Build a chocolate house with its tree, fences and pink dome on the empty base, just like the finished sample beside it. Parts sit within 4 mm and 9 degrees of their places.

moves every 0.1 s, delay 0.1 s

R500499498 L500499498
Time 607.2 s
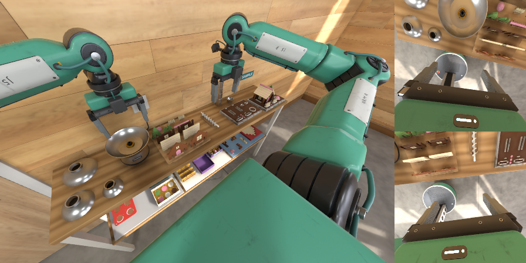C546 R529572371500600499578501563110e614541344 L445575328500600501577499564110e381531261

B500497500
B501490500
B501479500
R502500501 B501468500
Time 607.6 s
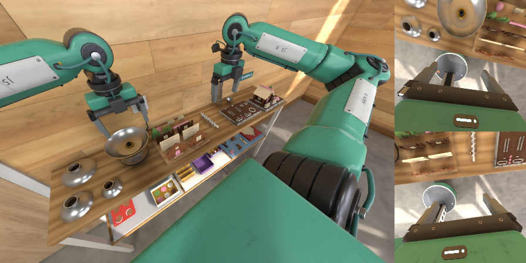C545 R530572372500600499578500563110e616542345 L446575328501600501577499564110e383531262

B502458500
B503451500
B503444500
B503439500
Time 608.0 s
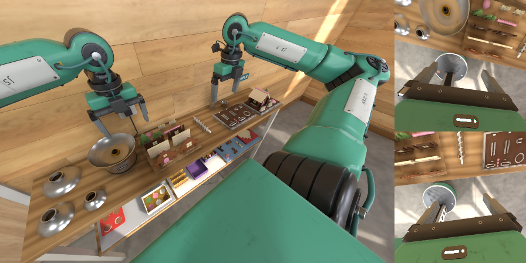C546 R529572372500600499578501563110e615542345 L446575328500600500577499564110e382531261

B503436501
B503435500
B503435500
L499499498 B503437500
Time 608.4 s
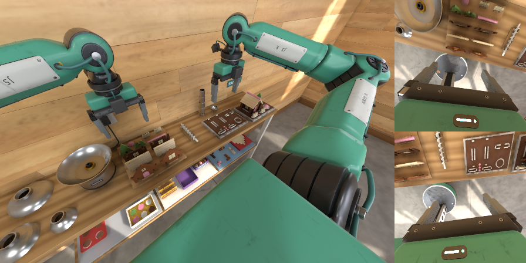C546 R529572372500600499578501563110e612542342 L446575328500600500577500564110e379531258

B503442500
B502448500
B502455500
B502464500
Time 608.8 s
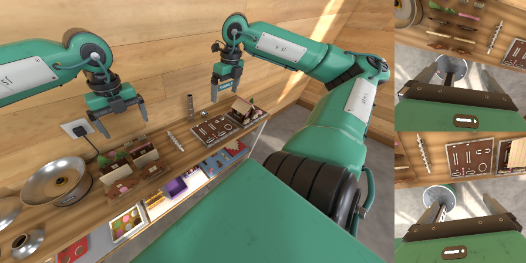C546 R529572371500600499578501563110e614541344 L445575327500600500577500564110e381531260

B501474500
B501484500
hold
hold
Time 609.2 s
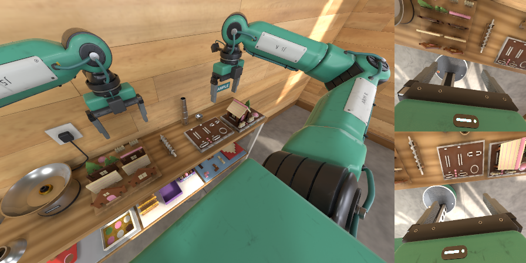C546 R529572371500600499578501563110e613541344 L445575327500600500577500564110e380531259

hold
hold
hold
hold
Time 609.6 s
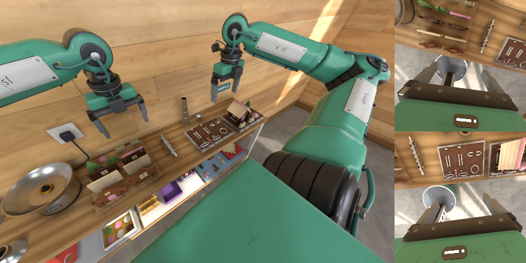C546 R529572371500600499578501563110e615541345 L445575328500600500577499564110e381531261

hold
hold
hold
hold
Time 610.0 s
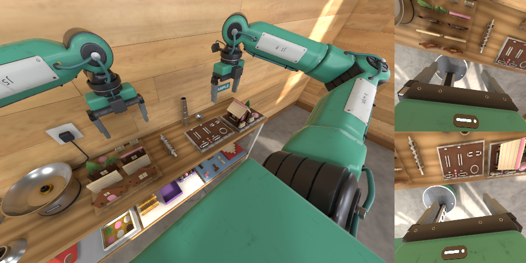C546 R529572371500600499578501563110e614541344 L445575328500600500577500564110e381531261

R487504497500505501500e492495506 L491499490
R472510495500510501500e483490513 L481499480
R458515492500514501500e474484518 L470499470
R450519491501517502460e468478519 L464499464
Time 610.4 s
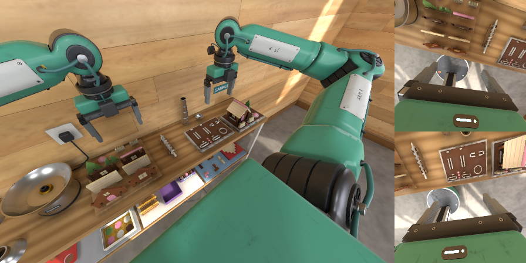C546 R519576370499600499585501553110e608537349 L438575321500600501577499564110e374531253

R447521491501518503460e462475519 L462499461
R447521492500518503460e458475519 L463499461
R448520492500518503460e454477518 L464499462
R448520492500519503476e451480517 L463499462
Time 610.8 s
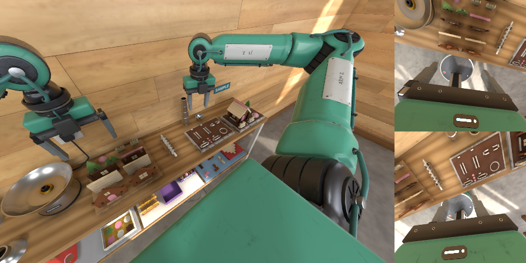C546 R497586368496600500596503528037e591527357 L423575305500600501577499564110e363534235

R448520492501519503500e448483516 L463499461
R447521492501519503500e445486514 L463499461
R447520492500519503500e443489512 L463499461
R448520493500519503500e443491509 L463499462
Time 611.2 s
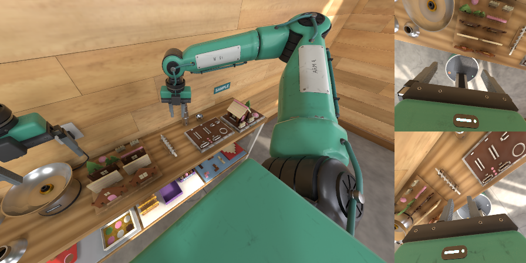C546 R475595365494600502600506500033e569520363 L407575289500600501577499564110e355537214

R448520493501519503500 L463499462
R448521493501519502500 L464500462
R447521493500519502500 L464499462
R448521494500519503500 L464499462e500509450
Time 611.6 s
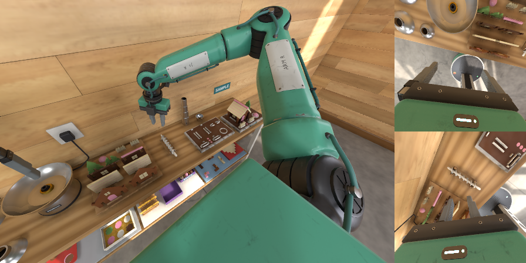C546 R455603363493600505597508476033e550519365 L393575275500600501577499564110e352541197

R449521494501518503500 L463499462
R450521494501518503500e442508493 L464499463
R450523494501518503500e442510490 L464499463
R450524494501519502500 L466499464
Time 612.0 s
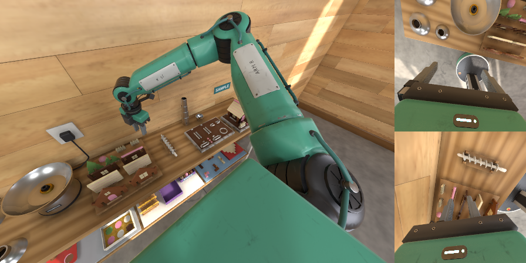C546 R433613360491599507587511451033e526522364 L377575259500600501577499564110e353545175

R451525495501518502500 L473499471
R452526496501518503500 L481499480
R455530496501517503500 L491499491
R459532497501516502500
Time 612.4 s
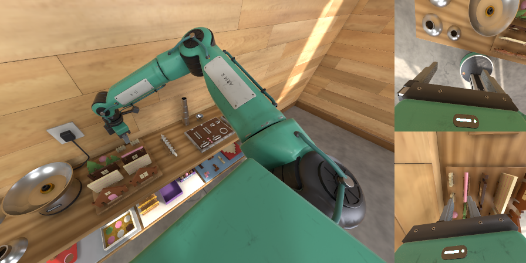C545 R409626357491599511568514428033e499532357 L366575248500600501577499564110e357550160

R471530498501511502500 L502498500
R483524499501507502500
R494512501 L503498499500500500500
hold
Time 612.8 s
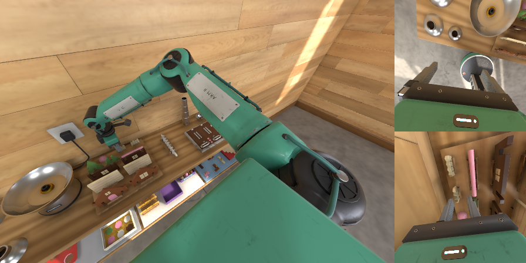C546 R401637356491599512559515421033e490540353 L366575248500600501577500564110e358549160

R502498501500500500500 L502499500
hold
R501499500
hold
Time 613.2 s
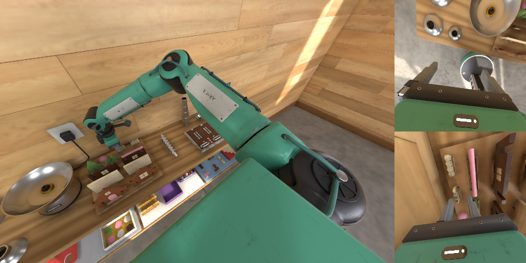C545 R400637357491599512559515421033e489541352 L366575248500600501577499564110e357549160

R501499500
L502498500
L503498500
L503498500
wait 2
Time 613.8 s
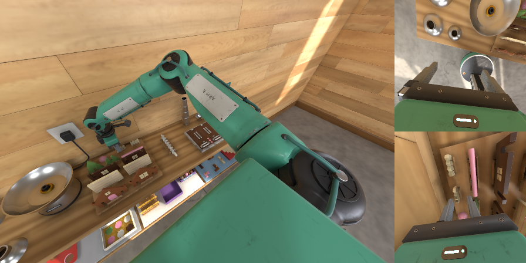C546 R400637357491599512559515421033e489541352 L367574248500600501577499564110e357549160

R501506505
R500512509499500499500
R500515508
R499513504
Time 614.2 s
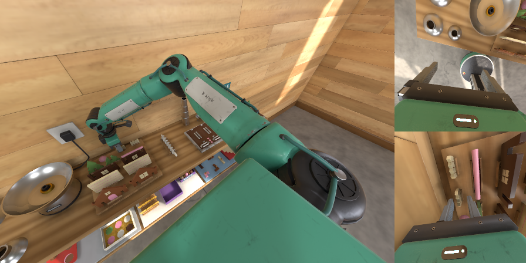C545 R400640359492599512559514421033e488544352 L367574248500600501577499564110e357549160

R500508501
hold
hold
R502499500500500500473
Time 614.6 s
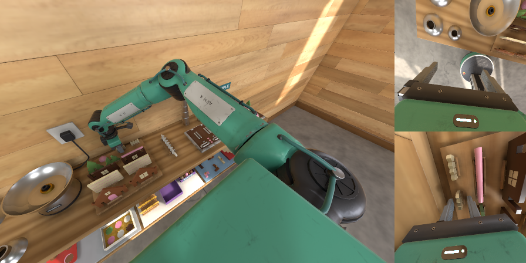C545 R399643360492599512559514421033e487547352 L367574248500600501577499564110e357549160

hold
hold
hold
R502496500e497498498
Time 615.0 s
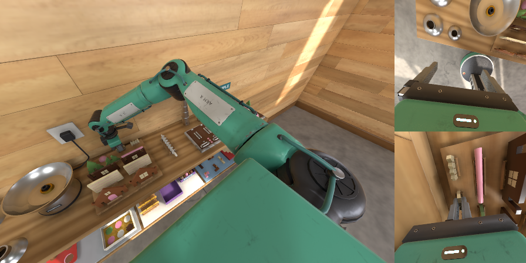C546 R400643360492599511559514421007e487547352 L367574248500600501577499564110e357549160

R505487499
R511477498
R527475501
R542477504499500500500
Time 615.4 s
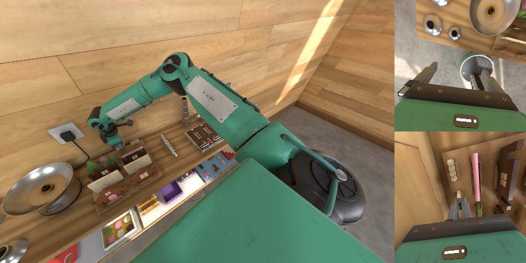C545 R403638359492599512559514421007e490543353 L367575248500600501577499564110e358549160

R552484506498501499500
R554490507e546493522
R555494508499500499500e548498521
R555497508498500499500e547496517
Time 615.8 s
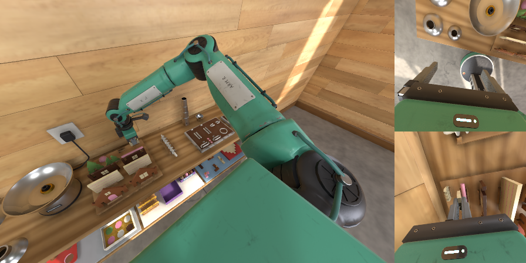C545 R424632362493599510559512420007e507534361 L367575248500600501577499564110e357549160

R554498508498500498500e548501515
R554499508e551509515
R555500508499501499500
R555500508498501499500e553509509
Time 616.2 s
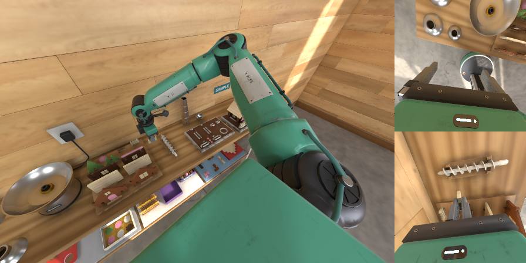C546 R449631366494600508559510420007e535534369 L366574248500600501577499564110e357549160

R554501508e554513506
R554502509499500499500e553511502
R553501509499500498500e555516500
R553500508498500498500e555519497
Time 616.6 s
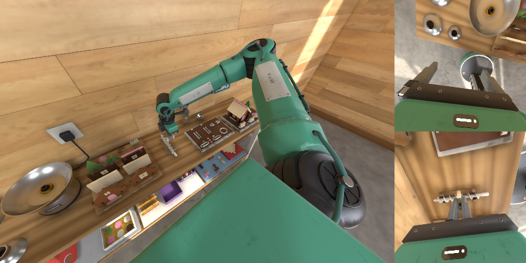C546 R469632369495600506559508419007e553537371 L366574248500600501577499564110e357549160

R554502508e554513492
R553502509499501499500e555515488
R553502509499501499500e555519485
R554502508
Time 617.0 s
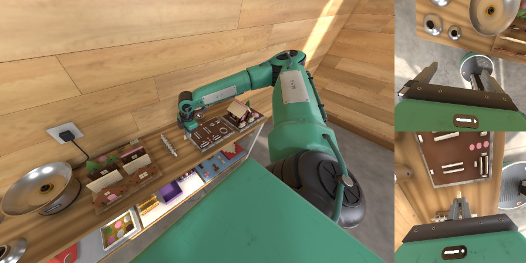C546 R495633373497600503558504419007e584547366 L366574248500600501577499564110e357549160

R553502508499500498500
R553503508
R553503509499500498500
R551504508498500499500
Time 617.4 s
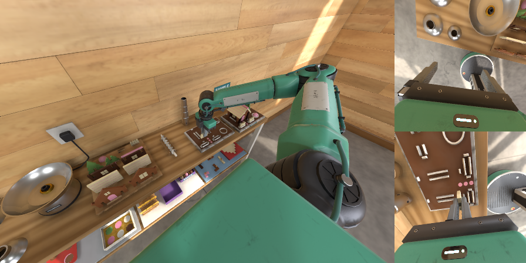C546 R514635376499600502558502419007e599551358 L366574248500600501577499564110e357549160

R540505506
R528506504500501499500
R515503502
R505500500500500499500
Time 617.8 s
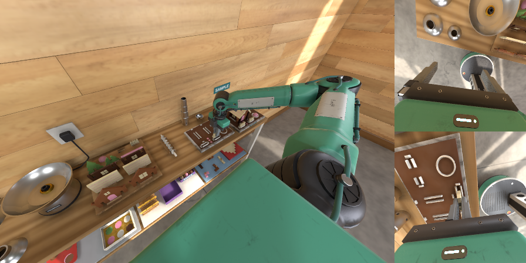C546 R529637379500600500558500418007e613557348 L366574248500600501577499564110e356549160

R500499500
hold
hold
R501502501
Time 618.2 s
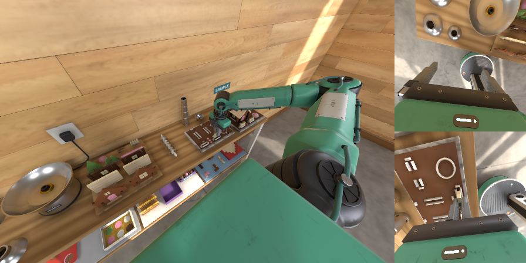C546 R530637379500600500558500419007e614557348 L366574248500600500577499564110e357549160

R501506503
R500508502
R500507500
R500506499
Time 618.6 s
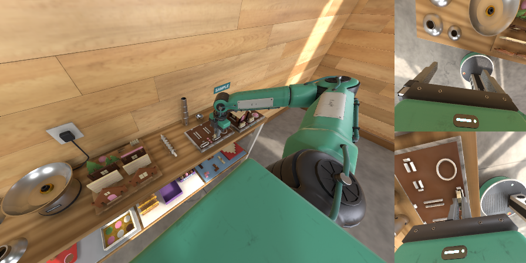C546 R530640380500600500558500419007e613557348 L366574248500600501577500564110e356549160

R501506499
R501504499
R500503499499500500512
hold
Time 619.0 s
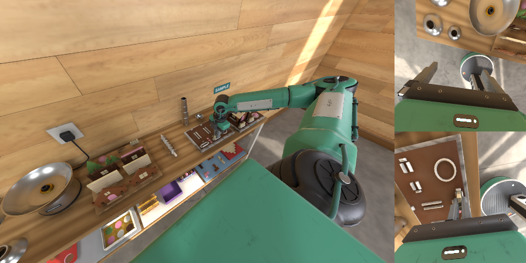C545 R530642380500600500558500419008e613557349 L366574248500600501577499564110e356549161

R500500499500500500500
hold
R501497499
R499486499
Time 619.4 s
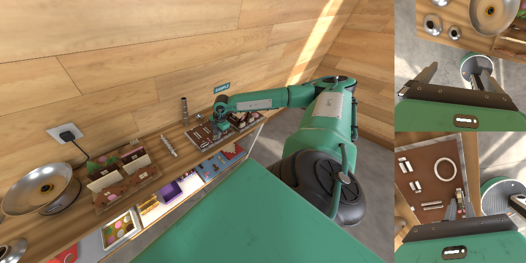C546 R530642380500600500558499419020e612557349 L366574248500600501577499564110e356549160

R494475499
R475474498501500501500
R456481495502499501514
R446489494502499501500
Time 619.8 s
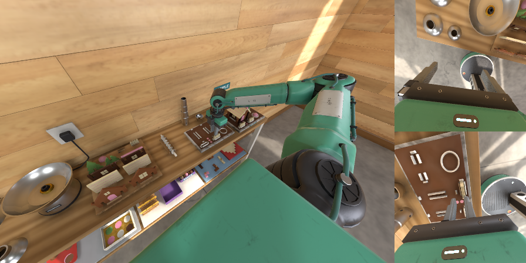C545 R520633379499600501558501419030e606554354 L366574248500600501577500564110e356549161

R444494494502500501500
R443496494502500502500
R444497493e446491525
R445499493501500502500e447491521
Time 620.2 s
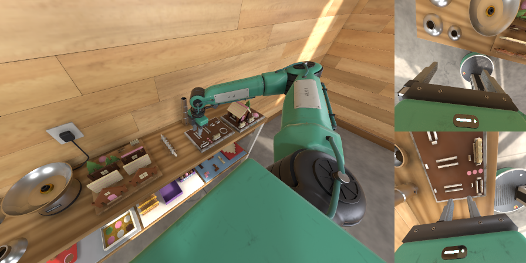C546 R496631377498600503559504419034e586550365 L366575248500600501577500564110e357549160

R444500494502500502500e444494518
R444501494502499502500e444495514
R444500494502499502500e444498511 Le500498501
R444500494502500502500e445500508
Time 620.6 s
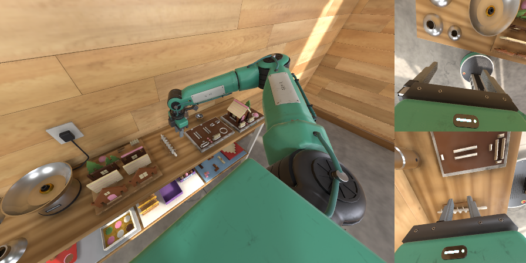C546 R472631375496600506559507420034e562547371 L366574248500600500577500564110e357549160

R444501494502500502500e444501505
R445502494502500502500
R444501495502500502500
R445502495502499502500
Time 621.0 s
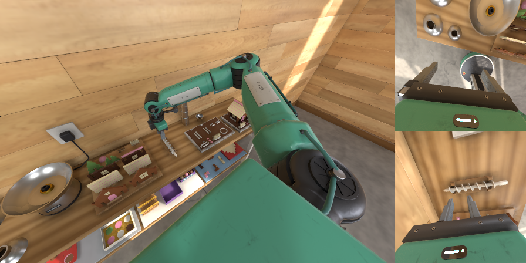C546 R450632373494599508559510420034e545548373 L366575248500600501577499564110e357549160

R445502494503499502500
R445503494503500502500
R447504495502500502500
R457505497e459508487
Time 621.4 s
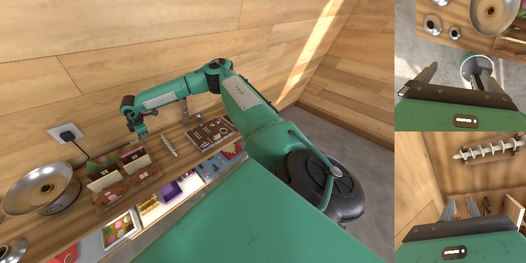C546 R426634371492599512559514420034e522551370 L367575248500600501577499564110e357549160

R470505498501500502500
R486503499
R497500500501500501500
hold
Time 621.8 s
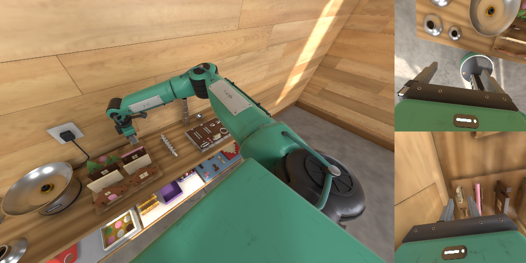C546 R415636370491599513559515421034e509553365 L367574248500600501577499564110e358549160

hold
hold
hold
R502499500
R503498500
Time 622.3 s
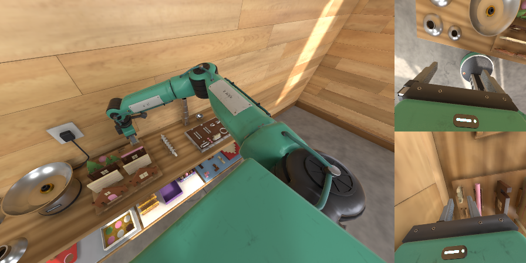C546 R415636370491599513559516421034e509553365 L367574248500600501577499564110e357549160

hold
hold
hold
R501508501
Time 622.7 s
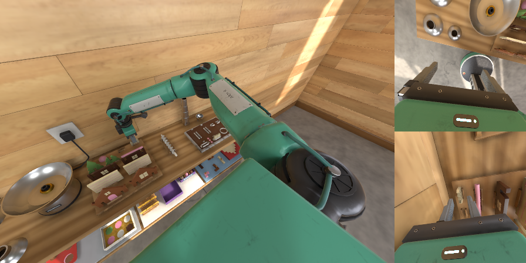C546 R416635370491599513559516421034e510553366 L367574248500600501577499564110e357549160

R500517501500499500500
R500519501
R500515501
R501508501500500500500
